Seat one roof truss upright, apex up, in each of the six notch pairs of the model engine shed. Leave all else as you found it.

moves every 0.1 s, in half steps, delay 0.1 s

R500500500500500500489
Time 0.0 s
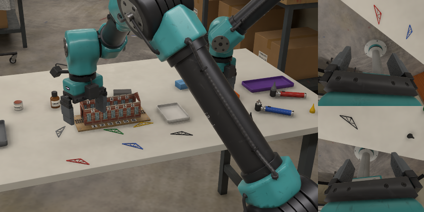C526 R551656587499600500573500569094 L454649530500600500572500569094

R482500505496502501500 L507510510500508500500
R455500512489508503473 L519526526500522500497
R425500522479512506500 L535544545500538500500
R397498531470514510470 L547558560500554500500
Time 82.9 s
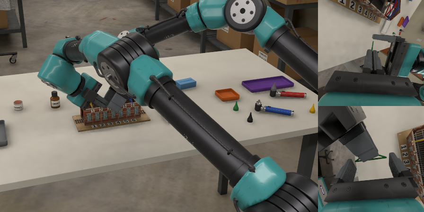C526 R466666581447575460471528591086 L461664581564567537555426539002

R576480532 L481506536492502529500
R602496536 L496508557488504540500
R614502539 L506506566490504547500
R606504535 L504506566492502550500
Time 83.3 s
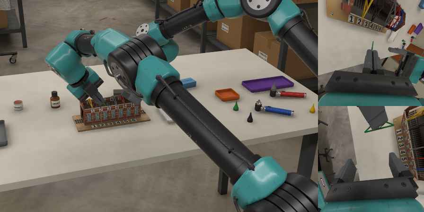C526 R484663589446575461471527592086 L458665589546583531572445542002

R587504530 L505504570496504551500
R563504520 L505504574499506552500
R533502509 L503502576506508552500
L502504573508510550500
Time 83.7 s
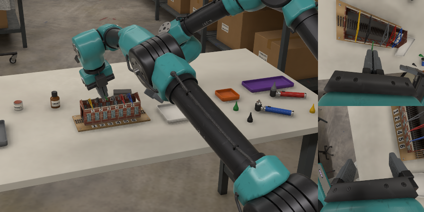C526 R501664594446575461471527592086 L458666604514595527588476541002

L503514561509510542500
L504528545508506531500
L502538523
R500500500 L502540509503502505500
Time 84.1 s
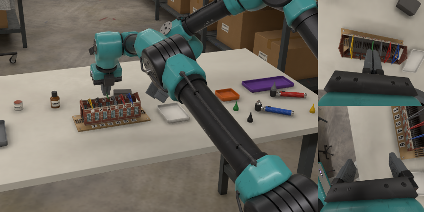C526 R501664594447575460471527592086 L459671616489594532594499535002

L499526502
hold
hold
hold
hold
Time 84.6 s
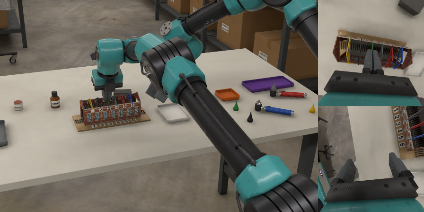C526 R501664594447575460471528592086 L459675616489594533594499534002

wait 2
L500502500498500501500
L502508499496500501500
L502510499496500499500
L501508498
L498506499498498499500
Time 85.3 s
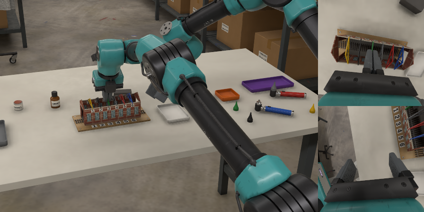C526 R501664594447575460471528592086 L459676616489594531594500534002

L498506499498496499500
L498506499500494500500
L499506498500492500500
hold
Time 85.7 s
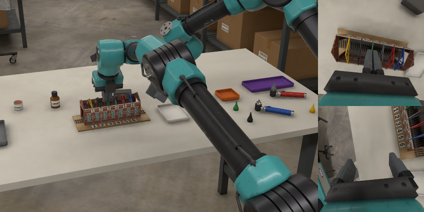C526 R501664594447575460471528592086 L459677616488595530593500537002

L498504499499496502500
L498504499499498502500
L498504499502504501500
L498504499502508501500
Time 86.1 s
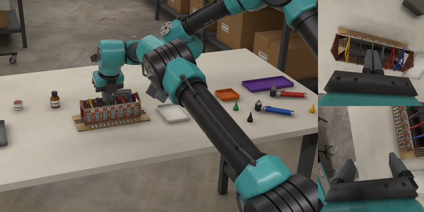C526 R501664594447575460471528592086 L459677616487595530592500539002

L498504499502508501500
L498504499502508501500
L496504499502508501500
L498502499
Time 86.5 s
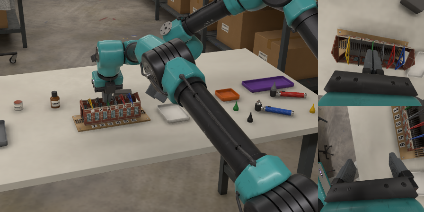C526 R501664594447575460471528592086 L459677616489594532594500533002

L498500499501498502500
L500500500499496502500
L500500500
L500502500500498500500
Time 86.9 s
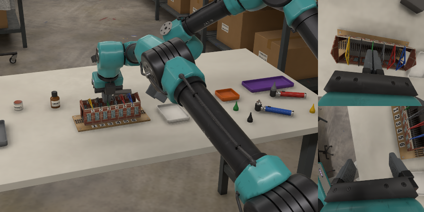C526 R501664594447575460471528592086 L459677616488594532594500534002

hold
L500504500
hold
hold
L500500500500500500500
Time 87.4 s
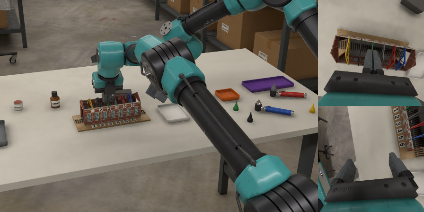C526 R501664594447575460471528592086 L459677616488594532594500535002

hold
hold
hold
L500500500500500500513
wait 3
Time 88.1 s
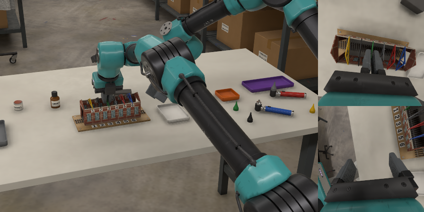C526 R501664594447575460471528592086 L459677616488594532594500534011

L500490500
L500468500
L502450492498500499518
L506448471496500499500
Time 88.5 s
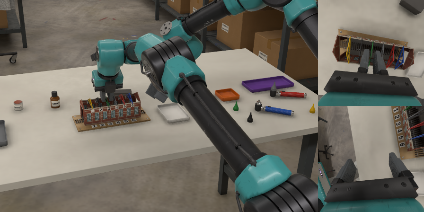C526 R501664594447575460471528592086 L459674616488594532594500535015

L513454441492500498540
L520464410488500497534
L525478401489500495534
L518486416491502495500
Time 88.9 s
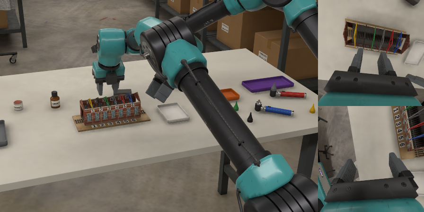C526 R501664594447575460471528592086 L461665607489595529594501534040

L512492445493502496500
L505498474
L502500494
hold
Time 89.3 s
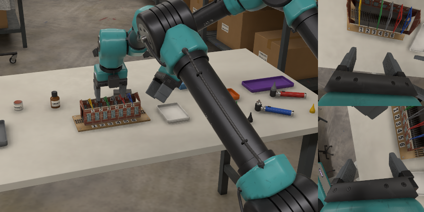C526 R501664594447575460471528592086 L464662591492597523594500534070

hold
hold
L500500500
hold
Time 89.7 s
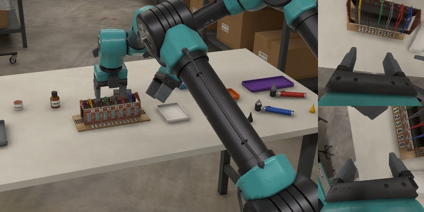C526 R501664594447575460471528592086 L465662591492597523594500534070

hold
hold
hold
hold
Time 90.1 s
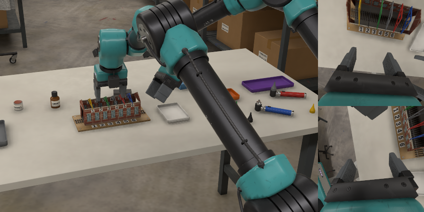C526 R501664594447575460471528592086 L465662591492597523594500534070

done
